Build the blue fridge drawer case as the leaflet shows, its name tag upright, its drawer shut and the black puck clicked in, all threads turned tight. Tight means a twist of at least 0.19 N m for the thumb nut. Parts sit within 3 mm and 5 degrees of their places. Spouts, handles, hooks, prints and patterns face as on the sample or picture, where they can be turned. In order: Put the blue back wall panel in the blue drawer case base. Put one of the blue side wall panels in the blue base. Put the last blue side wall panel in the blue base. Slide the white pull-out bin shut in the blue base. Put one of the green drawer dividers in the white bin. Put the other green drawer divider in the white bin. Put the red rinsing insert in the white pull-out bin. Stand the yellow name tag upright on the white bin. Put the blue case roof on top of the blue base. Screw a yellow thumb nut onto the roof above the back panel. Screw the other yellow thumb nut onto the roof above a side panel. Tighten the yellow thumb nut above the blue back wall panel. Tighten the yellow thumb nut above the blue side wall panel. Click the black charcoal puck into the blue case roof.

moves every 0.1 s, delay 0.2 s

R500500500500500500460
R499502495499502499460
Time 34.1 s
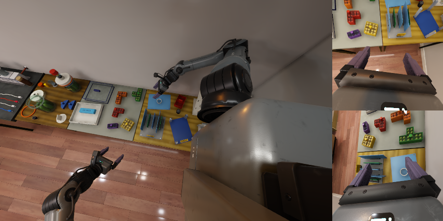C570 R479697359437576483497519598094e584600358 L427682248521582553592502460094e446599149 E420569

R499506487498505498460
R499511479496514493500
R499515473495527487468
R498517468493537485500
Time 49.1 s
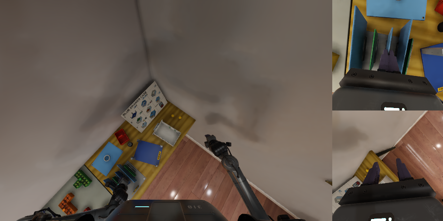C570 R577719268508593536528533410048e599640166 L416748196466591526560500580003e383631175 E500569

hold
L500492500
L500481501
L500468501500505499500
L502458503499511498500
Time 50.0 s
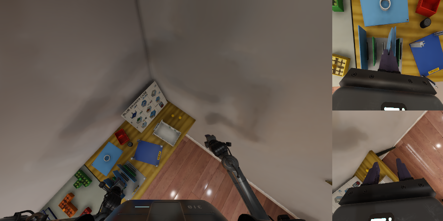C570 R577719268508593536528533410048e599640166 L418726199474592530576500565002e373622178 E500569

L520486553502530499500
L522496554502530499500
L521500554503529500500
L520501554504528500500
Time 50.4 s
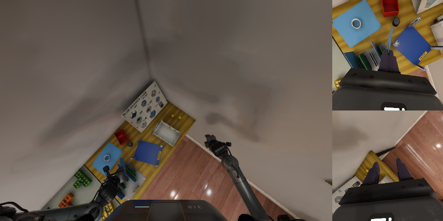C570 R577719268508593536527533410048e599640166 L425716220491592539597498525002e366613187 E500569

L519506550505525500500
L516511543505521501500
L512515528503513500500
L505517514501506500500
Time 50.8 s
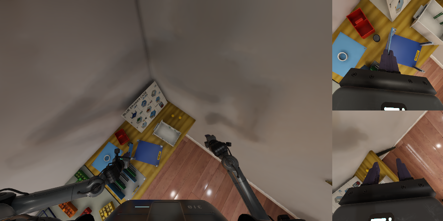C570 R577719268508593537528533410048e599640166 L433718243507589545599499486002e364612196 E500569

L501511505
hold
hold
L500505500e502502504
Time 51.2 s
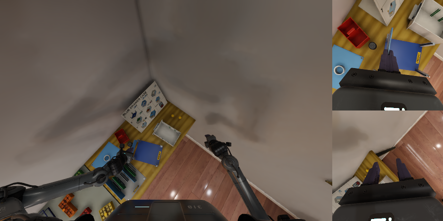C570 R577719268508593536528533410048e599640166 L436724249511588546597500477002e367616199 E500569

L499511500
L499510499
L499507497499500500500
L500506499498499500500
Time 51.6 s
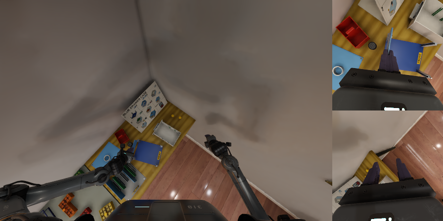C570 R577719268508593536527533410048e599640166 L435727249511588546597500477002e368617200 E500569

L501508502497499500500
L501514502497500501500
L501521502497500501500
L501529502
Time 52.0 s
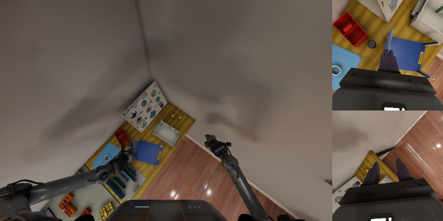C570 R577719268508593536527533410048e599640166 L435730249510590543597500478002e369619201 E500569

L500532501
L500528499
L500520499500500500514
L500511500
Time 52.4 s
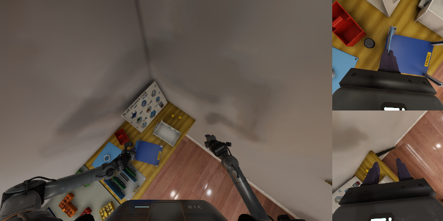C570 R577719268508593536528533410048e599640166 L436743249510591541597500478002e374626202 E500569

L500506500
hold
hold
hold
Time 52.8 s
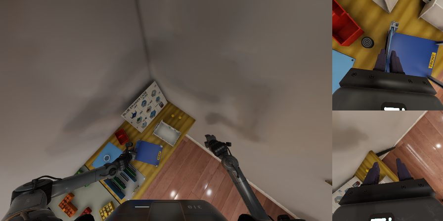C570 R577719268508593536528533410048e599640166 L436748249510590541597500477016e377629202 E500569

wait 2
L499490496
L497479490
L492470479498495501500
L489466469497488503503
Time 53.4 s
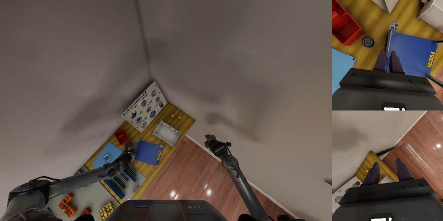C570 R577719268508593536528533410048e598640166 L435744248510590542597500478016e376628202 E500569

L484472458496478508500
L478482447495470513500
L476491440496467512500
L476497439499468509500
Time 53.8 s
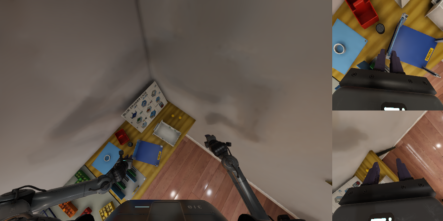C570 R577719268508593536527533410048e599640166 L429732233492593537600508502019e370621196 E500569

L476499440502470507500
L478500440505471504500
L479501440507474498500
L480502442509477493500
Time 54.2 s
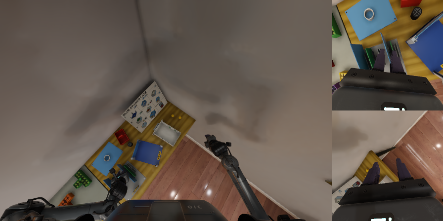C570 R577719268508593536527533410048e599640166 L420730206467591526587518546019e376627186 E500569

L479506447509480492500e493487482
L481511454507482493500
L484515472504488496500
L488516488502494499500
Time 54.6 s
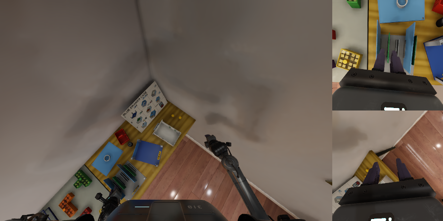C570 R577719268508593536527533410048e599640166 L411732181467591526567503574019e376624175 E500569

L494511498
L498504499
hold
hold
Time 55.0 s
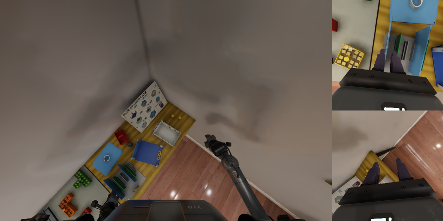C570 R577719268508593536527533410048e599640166 L407737176466590526560500580019e376624172 E500569

L497509503
L493519506499500500500
L492523508
L493521507500500500481
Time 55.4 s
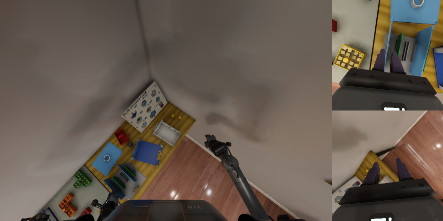C570 R577719268508593536527533410048e599640166 L406740177466591526560500580019e377624173 E500569

L496513503
L498506501
hold
hold
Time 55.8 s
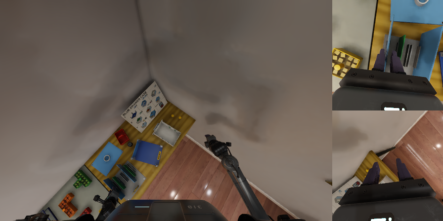C570 R577719268508593536528533410048e599640166 L403747179466591525560500580019e378626174 E500569

hold
hold
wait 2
L499490500
L500479500499501500500
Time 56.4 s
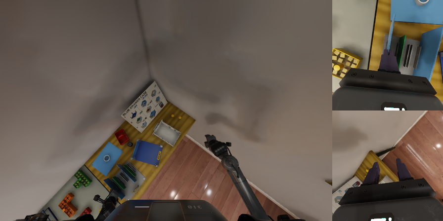C570 R577719268508593536528533410048e599640166 L403748179466591525560500580002e378626174 E500569

L500467500496509499500
L503458501492518499500
L506457505488528498500
L512461509486536497500
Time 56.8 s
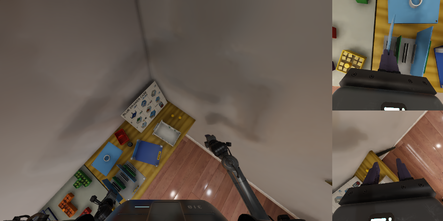C570 R577719268508593536528533410048e599640166 L403737179469592524568503574002e373621175 E500569

L518468515487540496500
L525475519488542495500
L529484524490542494500
L531492527492542493500
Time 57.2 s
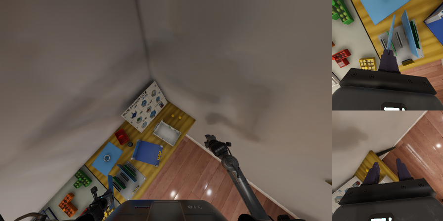C570 R577719268508593536527533410048e599640166 L410720184486597517596510525002e362605184 E500569

L533497528493542492500
L533499528495542492500
L533500529498542491500
L533500529499542490500
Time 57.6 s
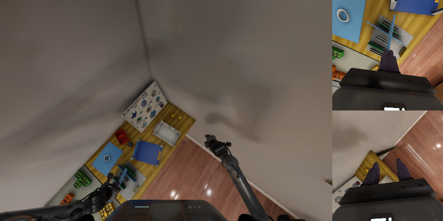C570 R577719268508593536527533410048e599640166 L423717196505599509592499461002e358598191 E500569

L533500529501541489500
L533500529503541488500e506514521
L532501528505541487500e508515523
L532501528506540486500
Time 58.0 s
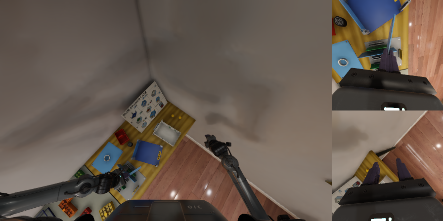C570 R577719268508593537528533410048e599640166 L438717209524597501549489414002e359601198 E500569

L532505528507536486500
L530509527508531488500
L521514519506520492500
L512517510503509496500
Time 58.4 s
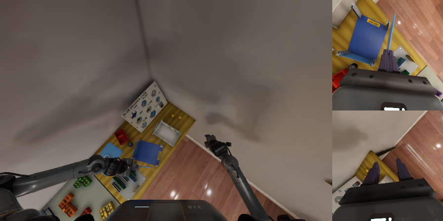C570 R577719268508593536527533410048e599640166 L452718221541591492491495401002e364609208 E500569

L504512503501503499500
hold
L499500500
hold
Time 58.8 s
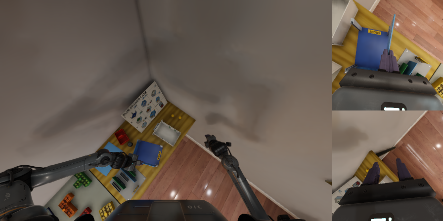C570 R577719268508593536528533410048e599640166 L456724225544589489477500403002e368615213 E500569

L500501500
L500505500
L500510499
L499510499
L498507500
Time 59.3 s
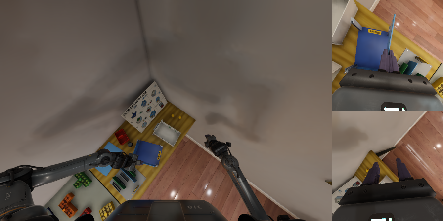C570 R577719268508593536527533410048e599640166 L456725226544589490477500403002e369616213 E500569

L499506501e502501504
L501508500500500501500e504504506
L502514500501500503500e507507508
L502521500e511510510
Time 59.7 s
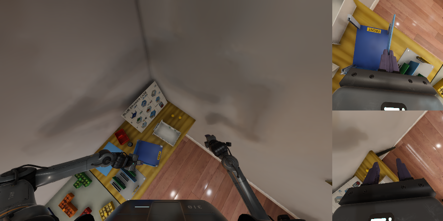C570 R577719268508593536527533410048e599640166 L456728225544589490477500403002e370617214 E500569

L501528500500500501500e514512513
L500532500e516514514
L500528500e514512510
L500520500500500500514e511509506
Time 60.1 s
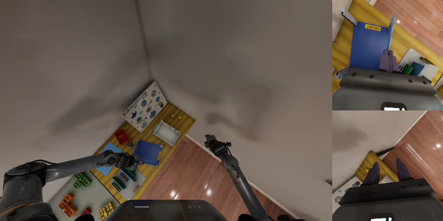C570 R577719268508593536527533410048e599640166 L456738225542590490477500403002e375622219 E500569

L500512500e507505503
L500506500e503503501
Le501501500
hold
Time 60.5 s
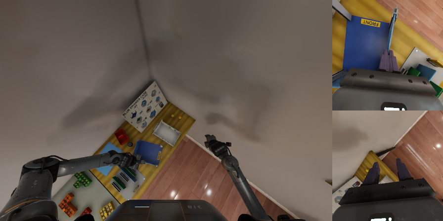C570 R577719268508593536527533410048e599640166 L456747225542590490477500403002e380626222 E500569

hold
hold
hold
hold
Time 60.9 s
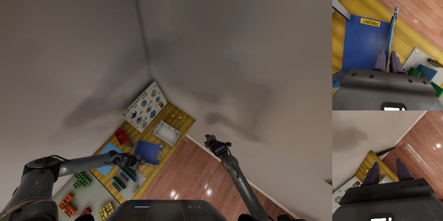C570 R577719268508593536528533410048e599640166 L456748225542590490477500403016e380627222 E500569

L495489501
L490479502499497501500
L486476503494483505500
L488478502489467508497
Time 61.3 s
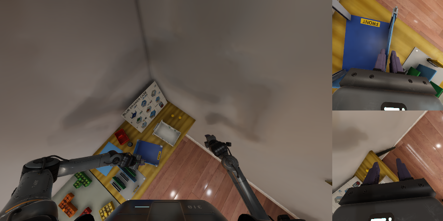C570 R577719268508593536528533410048e599640166 L456746225542590490477500403016e379625222 E500569

L490484500487456509500
L491489498487451509500
L492492497488450508500
L492493496489449508500
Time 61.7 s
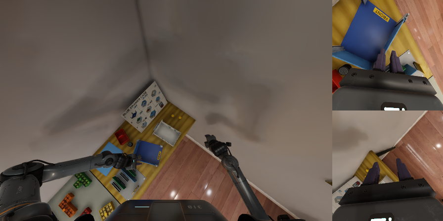C570 R577719268508593536528533410048e599640166 L451737226537593493512488402016e372619217 E500569

L492494494491448507500
L492495493492448506500
L491496492493448504500
L491496493495448503500
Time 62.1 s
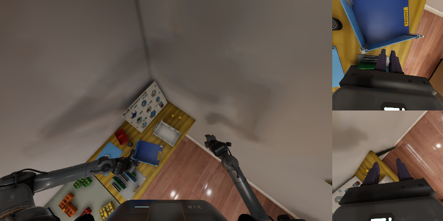C570 R577719268508593536528533410048e599640166 L447734224527596501579478442013e369618209 E500569

L492497492495447502500e498500486
L493498491496447501500
L493498491497447501500
L492499489498447500500
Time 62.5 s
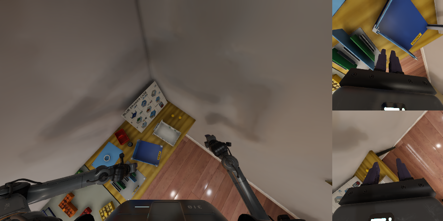C570 R577719268508593536528533410048e599640166 L443732220516598510594482529013e368617201 E500569

L493500490500447499500
L493500490501446499500
L493499490502447498500
L493500491504448497500
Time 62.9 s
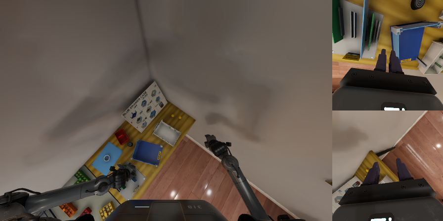C570 R577719268508593536527533410048e599640166 L439731216505599516542484589013e369619193 E500569

L493500490505447496500
L493500490506447496500
L492501490507448496500e512510479
L492502490507448496500e514510479
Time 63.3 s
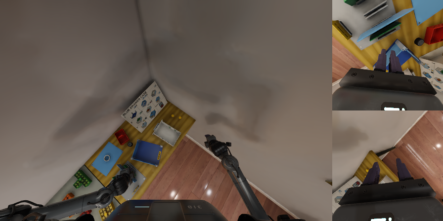C570 R577719268508593536527533410048e599640166 L437731211494598520462479590013e372622183 E500569

L492502491508449496500e516510476
L492502490510449496500e518509474
L492503490512449495500e519508474
L492503491513450495500e521508474
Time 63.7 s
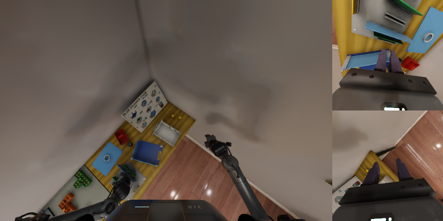C570 R577719268508593536527533410048e599640166 L433731207483596522408477533013e378626173 E500569

L491505492515450495500e522507475
L491507493516452495500e522506477
L492510496514462496500
L493512499510473497500
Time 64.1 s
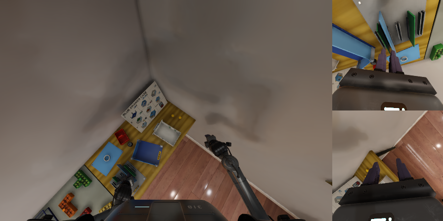C570 R577719268508593536528533410048e599640166 L430732203474594523408484463013e387629162 E500569

L495507501506486498500
hold
hold
hold
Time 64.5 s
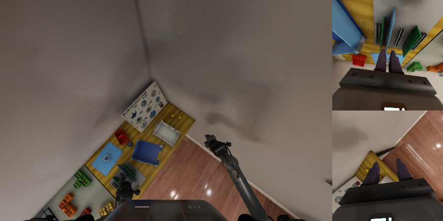C570 R577719268508593536528533410048e599640166 L426737202466591525440500420013e394631156 E500569

L498510503500500500500
L494520506
L492523507
L493521506500500500487
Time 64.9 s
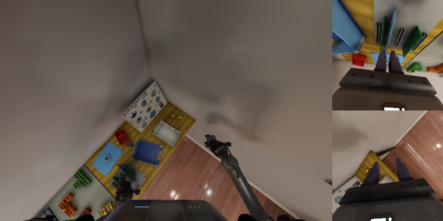C570 R577719268508593536527533410048e599640166 L426738202466591525440500420013e394631156 E500569

L495514504
L498506502
hold
hold
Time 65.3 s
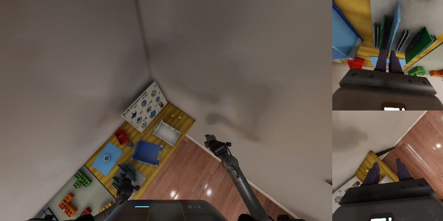C570 R577719268508593536528533410048e599640166 L423748205466591525440500420013e396634158 E500569

L500500500
hold
hold
hold
L500491500
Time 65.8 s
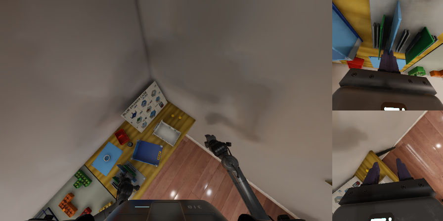C570 R577719268508593536528533410048e599640166 L423748205466591525440500420002e396634158 E500569

L500479500499502499500e486491501
L501466500496509499500e474483505
L502458502492518499500
L505457505488528498500
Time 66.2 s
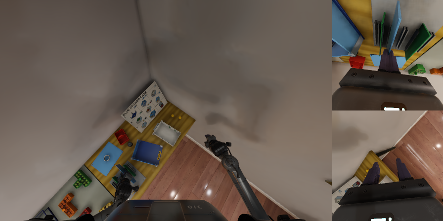C570 R577719268508593536528533410048e598640166 L423741205468591525438499422002e393632158 E500569

L510462509486536498500
L514470516488536497500
L517478520490533496500
L517485522491532496500
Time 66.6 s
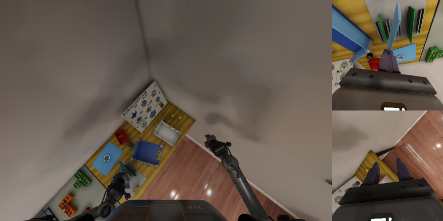C570 R577719268508593536527533410048e599640166 L426724208481596520410490458002e377620165 E500569

L518491523493531495500e490493519
L519495523494530495500
L520498526494533494500
L523499531495538492500
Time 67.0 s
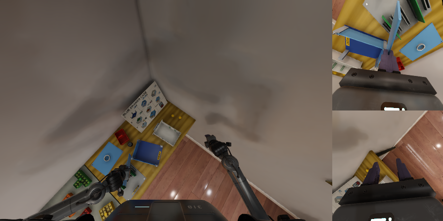C570 R577719268508593536527533410048e599640166 L433718218495599514400494506002e369614174 E500569

L524500534496541492500
L526501535498542491500
L527500535500542489500
L526499534502541488500
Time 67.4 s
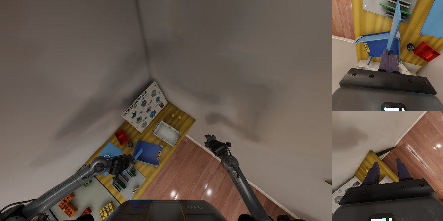C570 R577719268508593536527533410048e599640166 L442717230510599507416504555002e373622183 E500569

L526500534504540488500
L526500534506540487500
L526503535508538486500
L525507534509535487500
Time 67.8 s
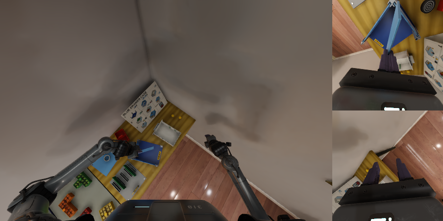C570 R577719268508593536528533410048e599640166 L455717247531595497475511596002e379631199 E500569

L520512527507525490500
L511517517504513495500
L504514507502504498500
L501506501
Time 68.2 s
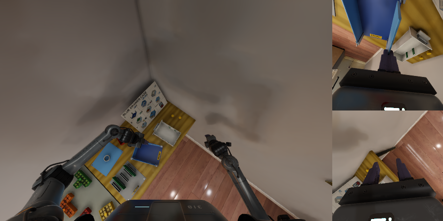C570 R577719269508593537528533410048e599640166 L464721260544589490521501598002e387636213 E500569

L500501500500500500500
hold
hold
L500503500
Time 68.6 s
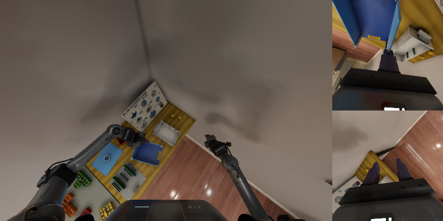C570 R577719268508593536528533410048e599640166 L465724261545589490523500597002e389637215 E500569

L499509500
L498510500500501500500
L497508501
L498506502500500501500
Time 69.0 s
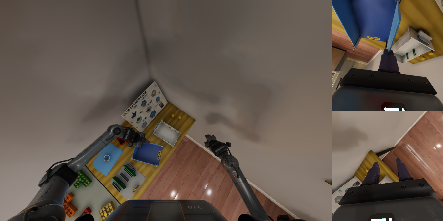C570 R577719268508593536527533410048e599640166 L465726261545589489523500597002e390638215 E500569

L501507500
L501512499501500502500
L501518499501500503500
L501526500
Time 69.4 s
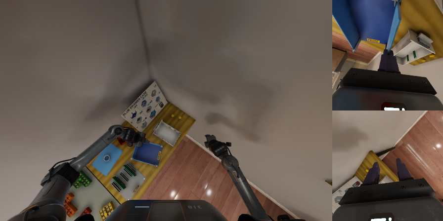C570 R577719268508593536527533410048e599640166 L464730262544589489523500597002e391638216 E500569

L501532500
L500530500
L500523500500500501514
L500515500
